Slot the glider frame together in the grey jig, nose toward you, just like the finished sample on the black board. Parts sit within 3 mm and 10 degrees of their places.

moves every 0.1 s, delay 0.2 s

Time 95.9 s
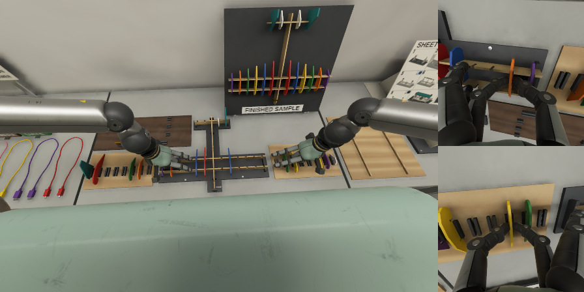C563 R580662316486599499401486494001t500490645i523600632m500508647r477600631e638552276 L450658309515599502401515495004t500511644i523421644m500490647r477420644e374555294

R495478499t500520488i500495504m500470480r500493505 L497482499
R482476498t500521489i500495504m500470481r500493505 L487483498i500489493r500489493
R467479497t500520489i500495504r500493505 L475489497i500487492r500487491
R454484496i500495503r500493504e482496538 L462495498t500500501i500487492r500487491
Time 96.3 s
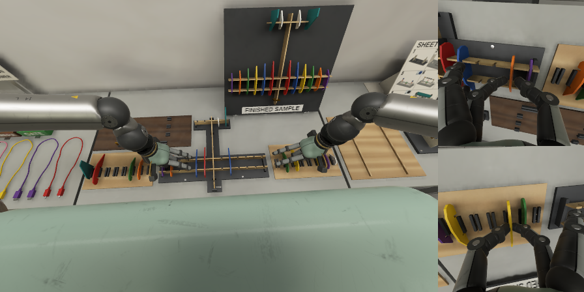C563 R576655316486599499401486494000t500491644i523594636m500507646r477594636e638551275 L448652309515599502401515495011t500515644i523415641m500487646r477415641e371552291

R449489497r500493504e477496545 L453499497499500500500i500491494r500490493
R447492497i500497502r500493504e471499548 L450502497t500500501i500493495m500499500r500493495
R447494496i500494503r500493504e466501548 L451504496500500501500r500496496
R447495496r500493504e461503547 L452505497i500497497r500498498
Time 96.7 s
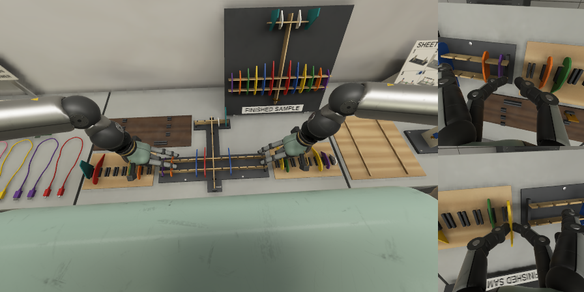C563 R556650315487599499401487494000t500491644i523589640m500507646r477586641e629549293 L429651308515599501401515495011t500515645i523401632m500487647r477400631e361550273

R448497496e455501545 L455506497500500501500
R448499496i500495502r500496502e454504541 L465508497
R451500497i500495502e453505535 L477508498i500499499
R461503496 L489505499
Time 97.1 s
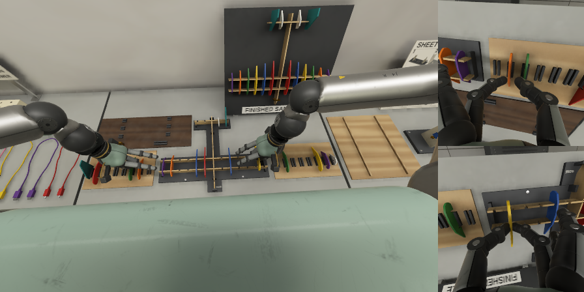C563 R533649314487599499401487494000t500491644i523582643m500507646r477579645e610551313 L411655307515599502401515495012t500515645i523398630m500486647r477398629e356550258

R473504497
R488503498
hold
R501499499500500501500
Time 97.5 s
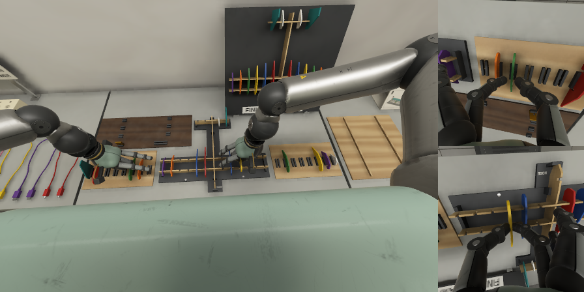C563 R520650313487599499401487494000t500491644i523579644m500507646r477578645e597552321 L408656307514599501401514495012t500515645i523398629m500486647r477398629e355550256

hold
L500499499
hold
R502500500
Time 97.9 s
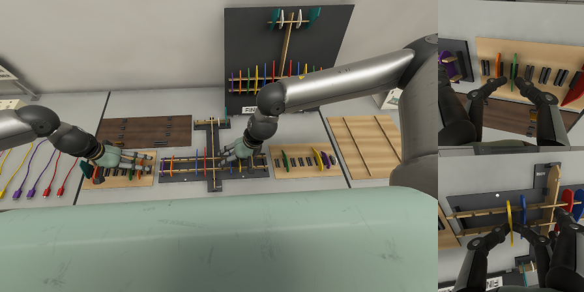C563 R520650313486599499401486494000t500491644i523579644m500507646r477578645e597553321 L407655307514599502401514495012t500515645i523397629m500486647r477398629e355550256

hold
hold
hold
R501501499500500499500 L501501499
